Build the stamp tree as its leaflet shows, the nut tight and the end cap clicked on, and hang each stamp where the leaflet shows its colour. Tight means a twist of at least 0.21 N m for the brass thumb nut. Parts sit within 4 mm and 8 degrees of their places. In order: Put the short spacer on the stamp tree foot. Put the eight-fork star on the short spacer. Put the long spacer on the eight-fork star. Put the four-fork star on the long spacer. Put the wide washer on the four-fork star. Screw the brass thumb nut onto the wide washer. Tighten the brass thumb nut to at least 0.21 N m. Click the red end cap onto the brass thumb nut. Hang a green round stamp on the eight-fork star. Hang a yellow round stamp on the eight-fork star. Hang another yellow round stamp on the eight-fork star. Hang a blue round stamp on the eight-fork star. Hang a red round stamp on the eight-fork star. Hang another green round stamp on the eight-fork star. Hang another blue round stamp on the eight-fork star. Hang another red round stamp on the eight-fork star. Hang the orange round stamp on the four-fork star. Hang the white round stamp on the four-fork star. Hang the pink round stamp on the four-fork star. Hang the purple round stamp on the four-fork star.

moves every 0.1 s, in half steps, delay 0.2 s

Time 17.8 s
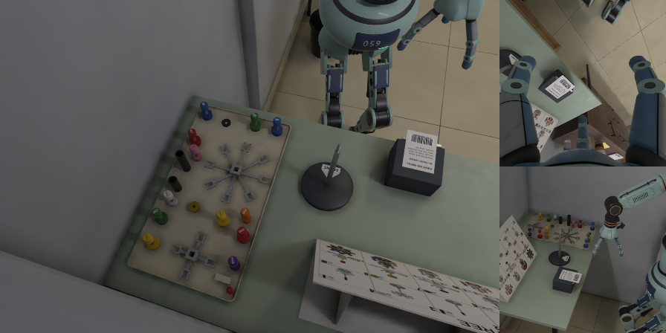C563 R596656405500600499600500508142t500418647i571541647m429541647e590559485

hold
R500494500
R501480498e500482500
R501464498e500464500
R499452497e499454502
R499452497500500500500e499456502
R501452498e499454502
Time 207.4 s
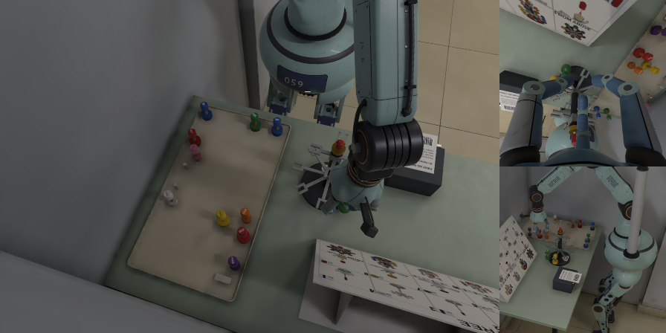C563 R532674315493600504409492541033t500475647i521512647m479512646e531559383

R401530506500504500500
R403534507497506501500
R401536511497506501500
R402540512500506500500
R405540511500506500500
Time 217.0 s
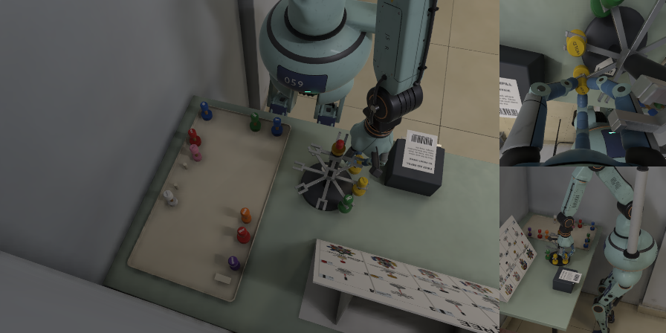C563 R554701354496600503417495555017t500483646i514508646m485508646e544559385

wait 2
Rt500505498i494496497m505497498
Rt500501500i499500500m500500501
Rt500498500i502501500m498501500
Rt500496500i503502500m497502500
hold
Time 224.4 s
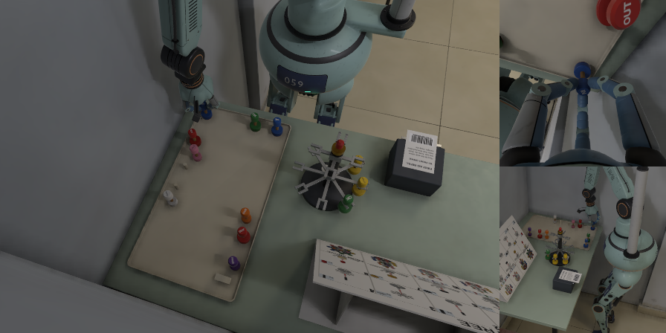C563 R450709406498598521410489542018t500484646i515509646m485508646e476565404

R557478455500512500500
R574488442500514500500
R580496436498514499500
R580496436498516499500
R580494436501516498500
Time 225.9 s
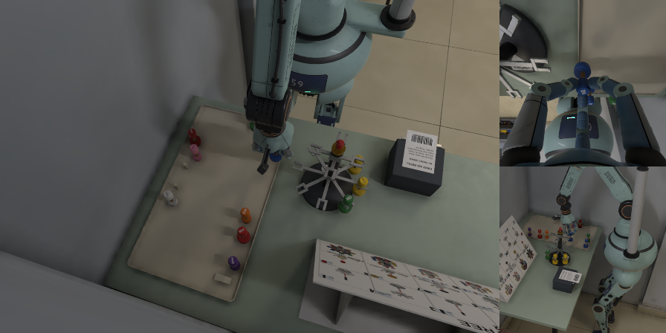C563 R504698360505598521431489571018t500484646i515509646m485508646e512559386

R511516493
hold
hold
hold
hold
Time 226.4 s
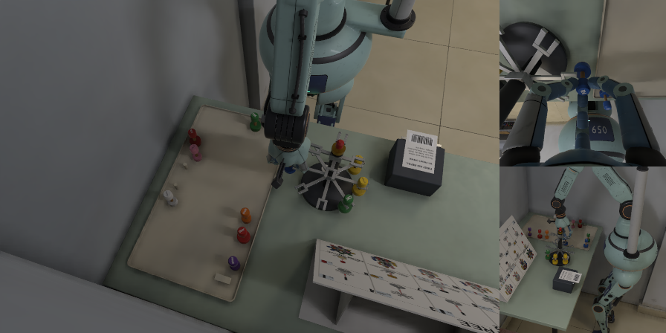C563 R511700354507598520434489574018t500484646i515509646m485508646e516562382

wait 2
R504502498497500505500
R509504496495500509500
R515504495
R520502493
R520500493
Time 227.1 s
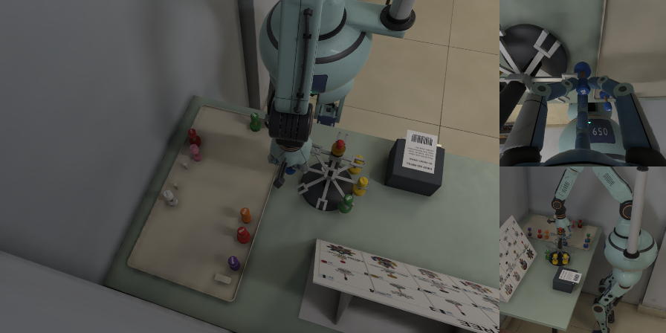C563 R512700354504598518434489574018t500484646i515509646m485508646e517561382

R519500492
R515502495
R511502497
R504504498
R499504497
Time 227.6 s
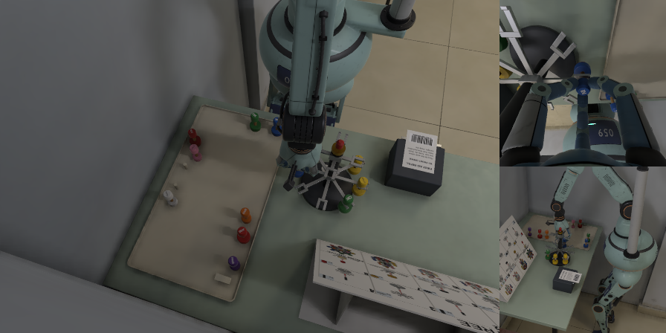C563 R517701352503598518434489574018t500484646i515509646m485508646e520562381

R499504497
hold
hold
R498502499
Ri488491493m510495495
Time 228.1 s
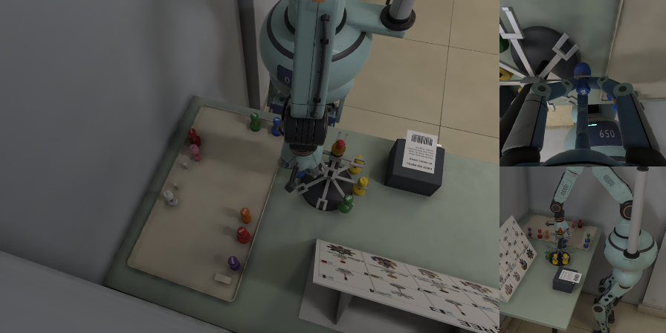C563 R517702351503598518434489574018t500484646i515509646m485508646e520563380

hold
Rt500507497i491493495m508496496
Rt500502499i497498499m503498499
Rt500499500i501501500m499500500
Rt500497500i503502500m497501500
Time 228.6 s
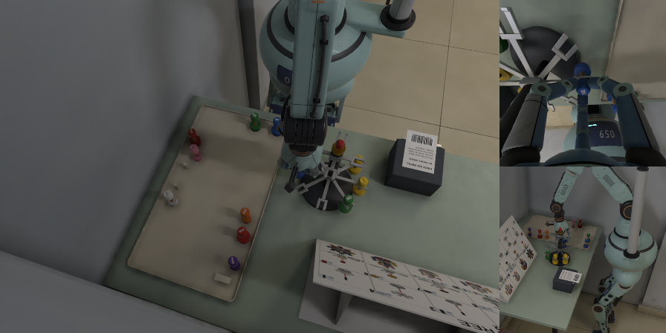C563 R517702351503598518434489574018t500484646i515509646m485508646e520563380

Rt500496500i503502500m497502500
hold
hold
hold
Rt500499500
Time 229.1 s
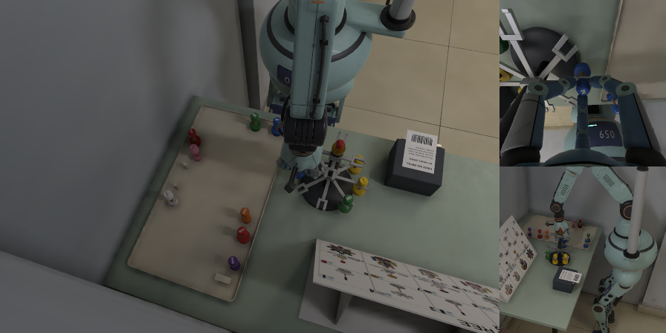C563 R517702351503598518434489574026t500479646i518511647m482510646e520563380

hold
Rt500499500m499501500
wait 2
R497486501i501500500
R490470501
R466458506
R446456505499496497500t500498500i502501499m498501500
R450478475496486491500i502501499
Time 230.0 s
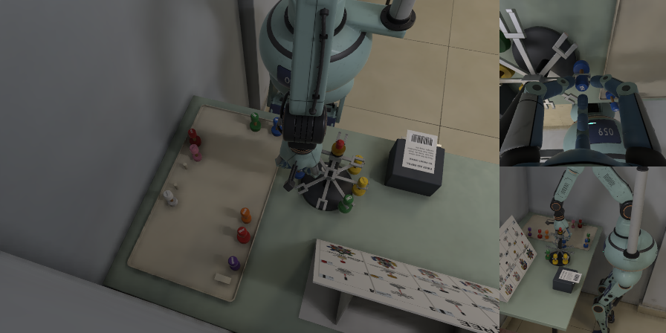C563 R516699351503598518434489574029t500478646i519511647m480511646e520561382

R463506441496476484500t500498500i501501500
R461514425495470481500
R451512426492470481500
R441508430491472480500
R439508434491472480500
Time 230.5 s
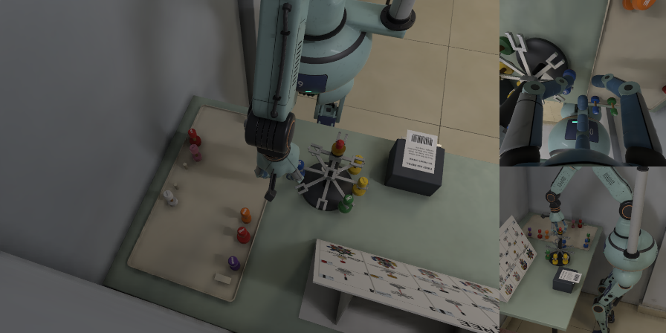C563 R504695342511598516423498563033t500476646i521512646m479512646e512563382

R440508429490472482500
R441506427488472481500
R445506428487472483500
R452508436488476486500
R467516454490484489500
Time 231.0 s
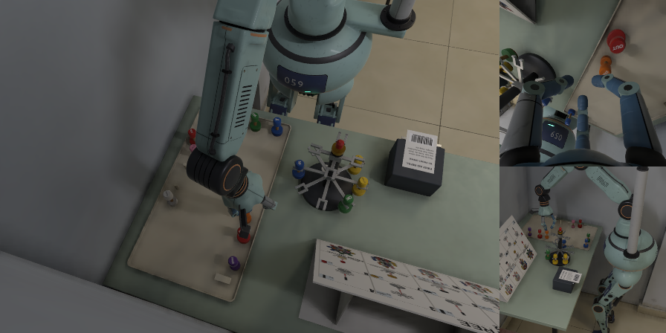C563 R488696323525596512410518539033t500476646i521512647m479512646e499577374

R484520476494492494500
R493514491
hold
R500502500500500500500
hold
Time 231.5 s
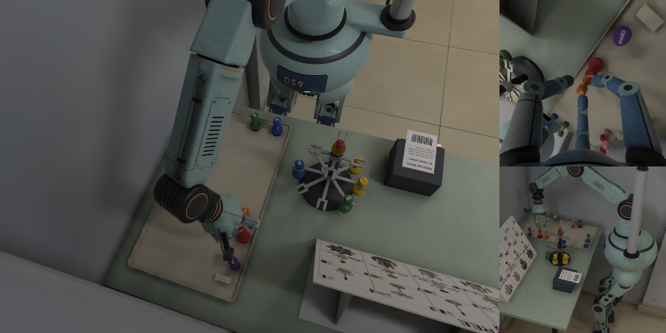C563 R480700313531595509407528525033t500476646i521512647m479512646e493589369

hold
hold
hold
R500510493
R498522487499500502500
R499530490
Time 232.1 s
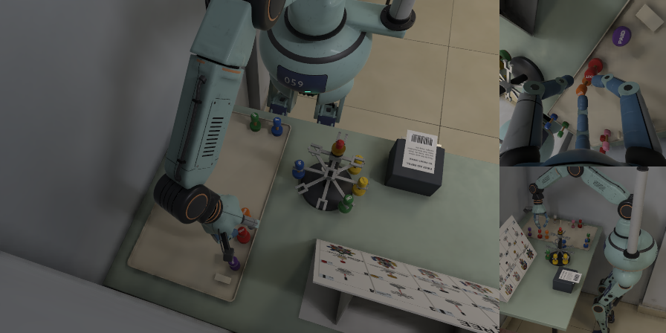C563 R480700313531595509407528525033t500476646i521512647m479512646e493589369

R499532497
R500528500
R500520500
R500510500
hold
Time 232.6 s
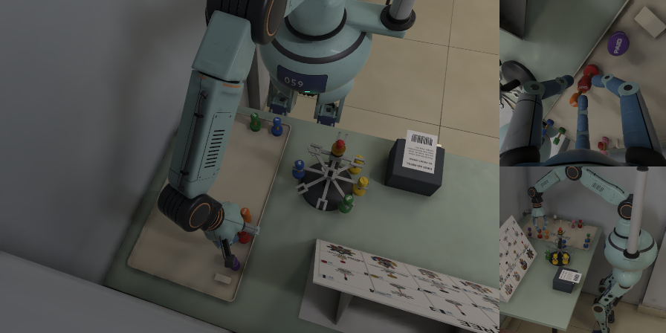C563 R480707311531595509407528525033t500476646i521512647m479512646e492595367

hold
Rt500505500i496497500m503498500
hold
Rt500505500i496497500m503498500
Rt500505500i495498500m504498500
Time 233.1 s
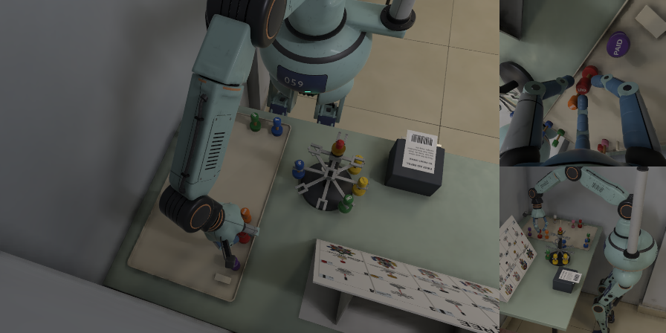C563 R480709311531595509407528525029t500478646i519511647m480512646e492595366

Rt500505500i495498500
Rt500500501i499500500m504498500
Rt500501499i497498498m502499499
Rt500505497i493495496m506497497
Rt500510495i488493494m509495495
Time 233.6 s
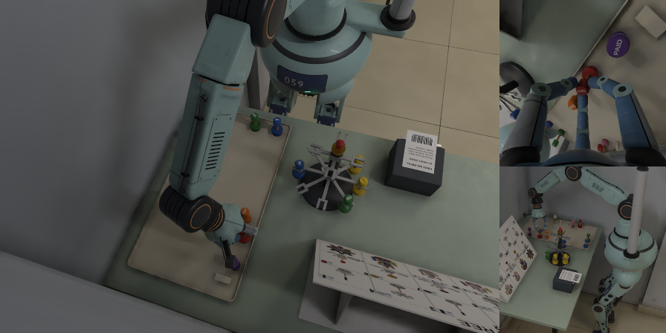C563 R480708311531595509407528525021t500482647i516509647m483510647e492595366

Rt500507497i491495496m508496496
hold
hold
R500482500m507495497
R501460498
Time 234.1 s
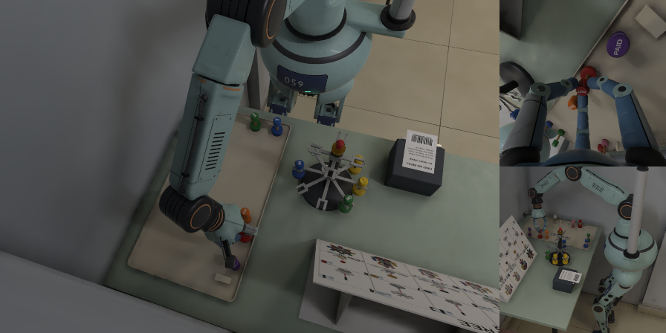C563 R480708311531595509407528525018t500484646i514509646m484509646e492595366

R506432494500504500500
R513412498500508500500
R524412522500512500500
R534430553501512498500
R538460581501512498500i491494496m509495496
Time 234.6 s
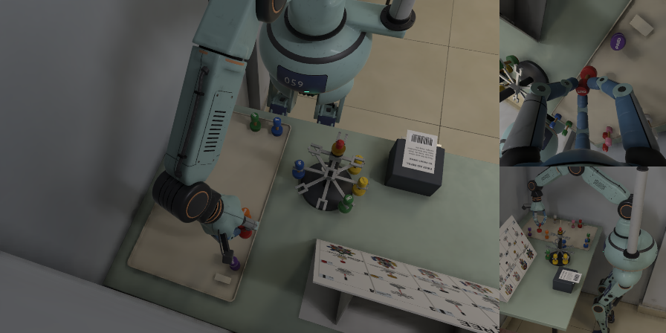C563 R481692311530595507408527529018t500484646i514509646m484509646e494586370

R539488598500512500500t500508497i490494495m510495495
R540502605502512501500i489493494m511494494
R538508604503512499500t500509496m512494494
R537514606501510498500
R538516604501510498500m511494494
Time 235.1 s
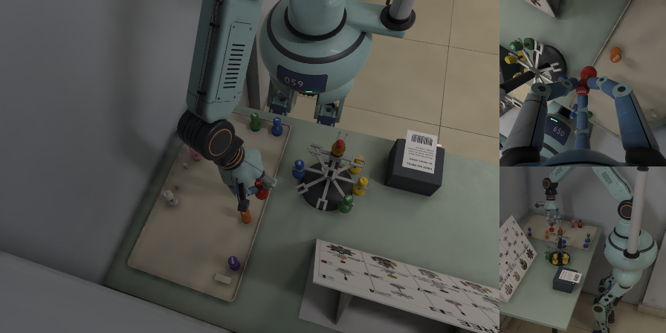C563 R492686334531595503412527540018t500484646i514508646m484509646e501565384

R544516603503510499500i488493493m511493494
R547516600503510499500t500508497i489494494m510494495
R553520595501512498500t500509496i488493493m511493494
R564522585501512498500t500507497i490494495m509495496
R580524557501510498500t500506497i492495495m508495496
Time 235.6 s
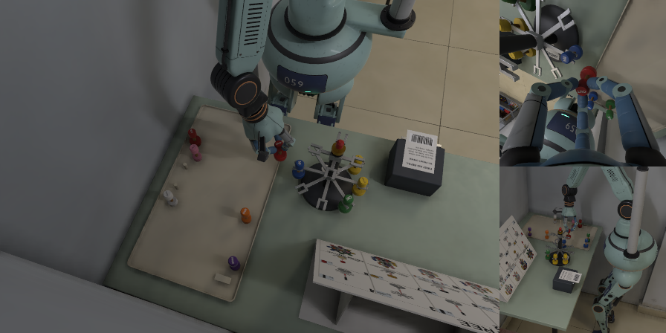C563 R505690362532595500417528548018t500484646i514508646m484509646e505554395

R585528525502508501500i492495496
R562532505502506501500t500508497i490494495m509495496
R532530493t500509496i489494494m510494495
R510518492i488493494m511494494
R502506497t500507497i490494495m509494495
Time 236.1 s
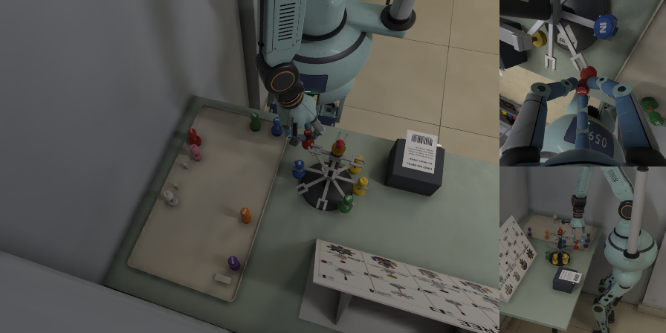C563 R523698371532595498421527555018t500484646i514508646m484509646e511554393

Rt500506497i492495496m507495496
hold
hold
hold
hold
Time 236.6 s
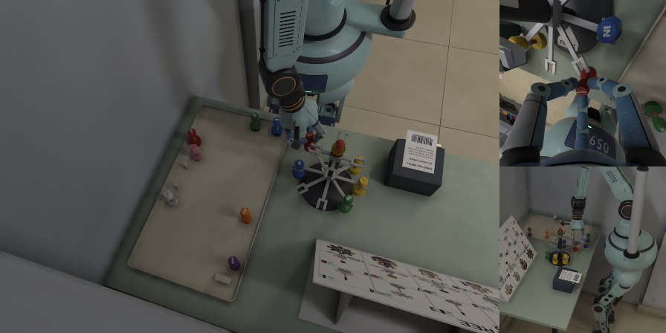C563 R524700370532595498421528555018t500484646i514508646m484509646e511556391

R503502490502500508500
R504504481502500515500
R508502479502500513500
R510500480
R510500480
R510502480
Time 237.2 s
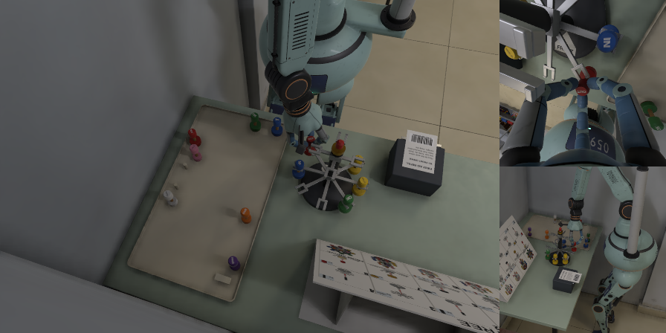C563 R525700367525597500420521556018t500484646i514508646m484509646e515555390

R506502485
R505502491
R500504496
hold
R498504499
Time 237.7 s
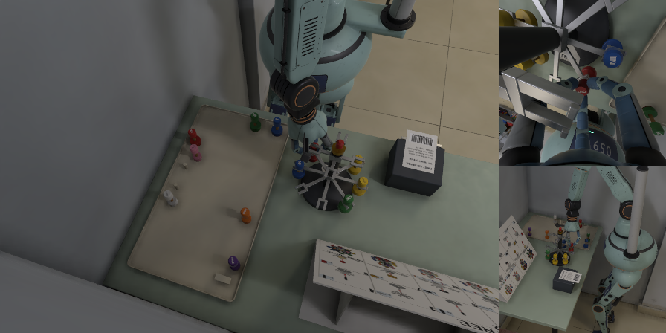C563 R527701363525597500420521556018t500484646i514508646m484509646e517556388

R498504499
hold
Rt500506498m508496497
hold
hold
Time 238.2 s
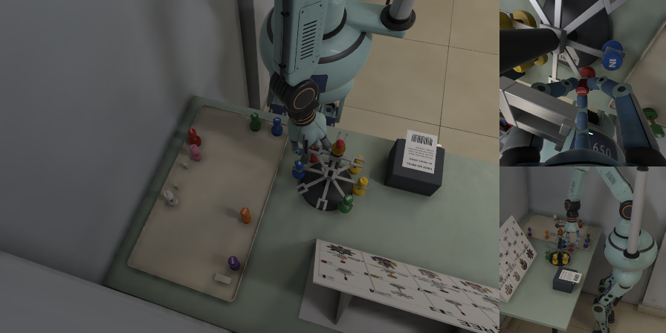C563 R526702363525597500420521556018t500484646i514508646m483509646e516557387

Rt500503498i497498498m504498498
Rt500500499i501500500m500500499
Rt500498500i502501500m498501500
Rt500496500i503502500m497502500
Rt500497500
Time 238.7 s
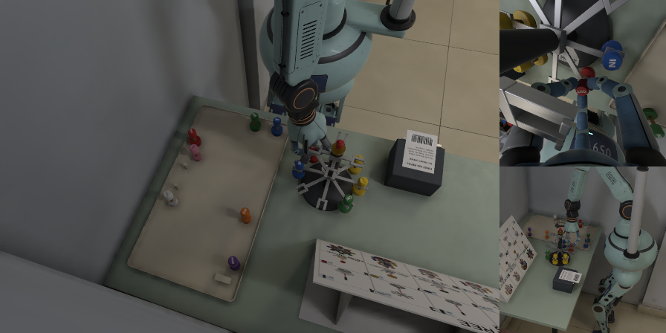C563 R526702363525597500420521556019t500483646i514508646m483509646e516557387

hold
Rt500499500i502501500m501500500
Rt500499500i502501500
Rm501500500
Rt500499500
hold
Ri501500500
hold
R499492502
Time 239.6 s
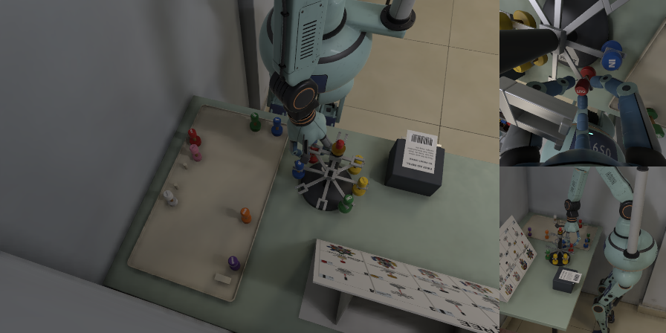C563 R526702363525597500420521556028t500478646i519511646m481511646e516557387

R497476505
R484464523500498500500
R466458549500494500500
R449470554499486502500t500498500i502501500m498502500
R441496540499474502500
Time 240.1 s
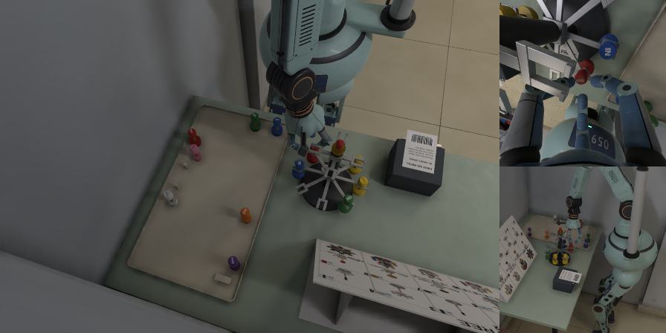C563 R524696366525597500419521555028t500478646i520511646m481511646e516554392

R439514529501464503500
R439518529500462504500
R441514537498462503500
R442510542498462503500
R445508542501464503500
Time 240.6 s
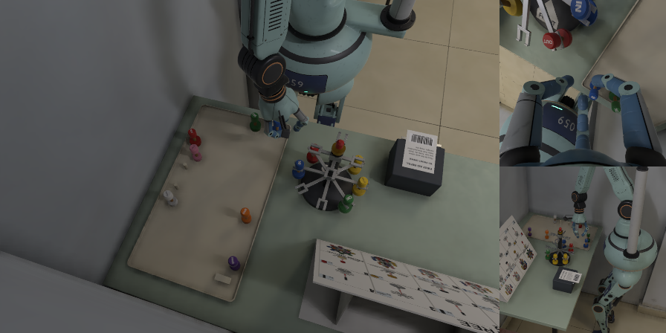C563 R508696377522597505407520530033t500476646i521512646m479512646e508552398

R443508541501464503500
R444506539501464503500
R445500537501462503500
R455502529502470501500
R471512518502482501500
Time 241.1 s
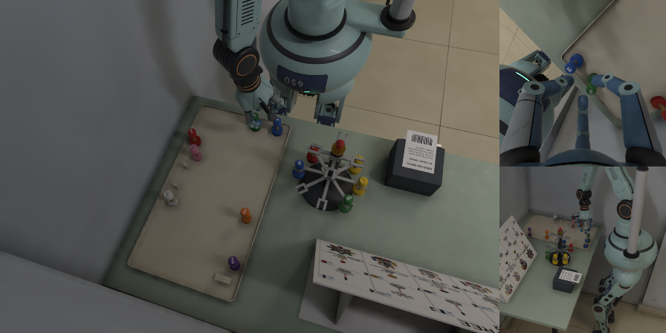C563 R492698389518598511402518496033t500476646i521512646m479512646e500553401

R484514507502490501500
hold
R499502502
hold
hold
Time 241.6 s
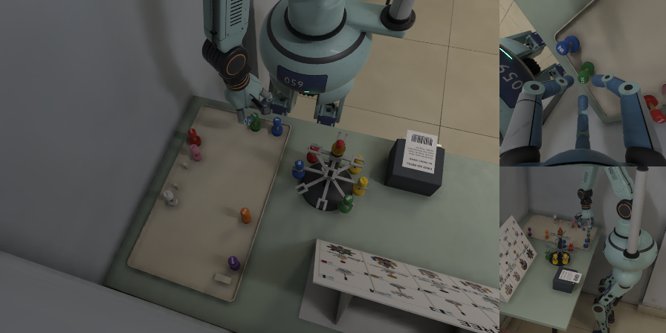C563 R486699393516598514403518484033t500476646i521512646m479512646e495555401

hold
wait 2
R501510505
R503522511497500501500
R502532508
R501536503
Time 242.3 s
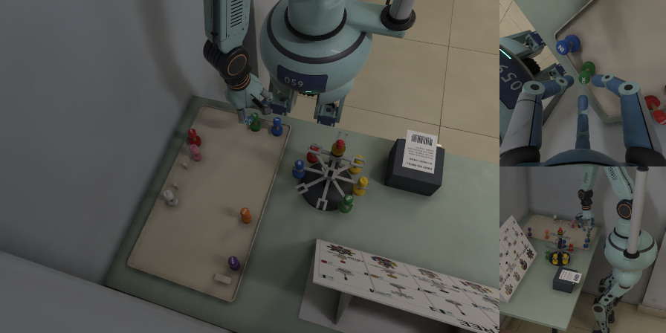C563 R487701394516598513403518484033t500476646i521512646m479512646e495555400

R500530500
R500520500
R500510500
hold
hold
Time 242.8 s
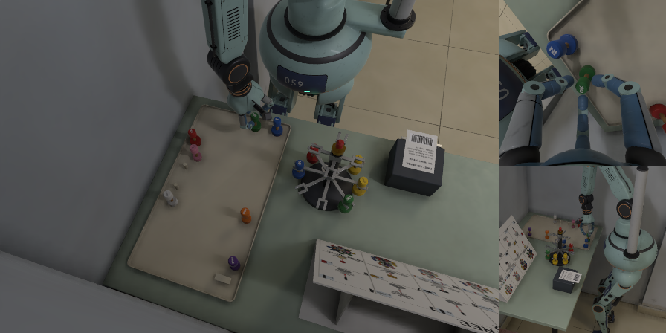C563 R487708394516598513403518484033t500476646i521512646m479512646e490561396

Rt500504500i496498500m503498500
hold
Rt500504500i496498500
Rt500504500i496498500m503498500
Rt500504500i496498500
Rt500504500i496498500m503498500
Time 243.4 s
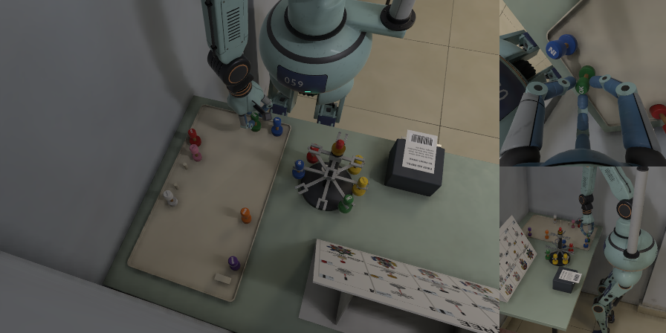C563 R487709394516598513403518484025t500480646i518510646m482511646e489561395

Rt500499500i499500500m503498500
Rt500501500i498499499m501499500
Rt500505497i493496496m505497497
Rt500508497i491494495m507496496
hold
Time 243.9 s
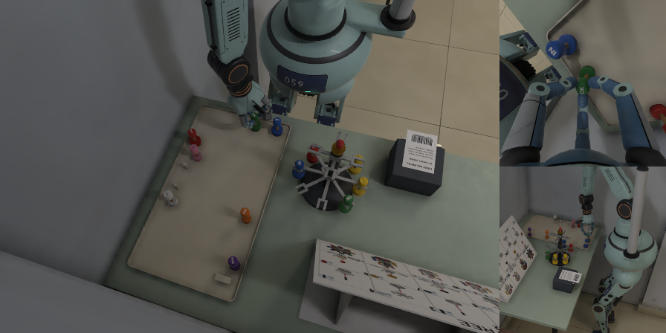C563 R487709394516598513403518484020t500482647i515509647m484509647e489561395

Rm507496497
hold
hold
R500484500
R502468492
R511466462
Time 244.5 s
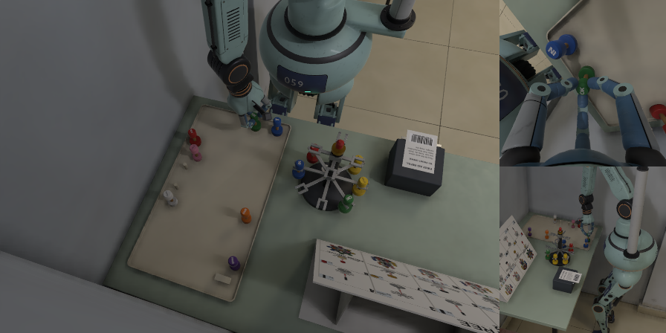C563 R487709394516598513403518484018t500483646i515509646m484509646e489561395

R517476429
R521484406502498501500
R523492399
R523494399t500507497i490494496m509495496
R524494398t500508496i489493494m510494495
